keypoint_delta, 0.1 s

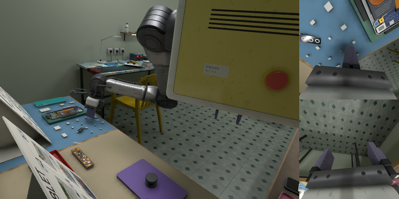R 434 402 843, 0 100 0, 92 0 -40, 94. L -257 427 820, -24 97 0, -1 0 100, 0. Base. Camera 1310, 3 37 93, 100 -9 0

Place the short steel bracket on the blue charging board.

R500500500 L500503500500500505500500496 B500500500
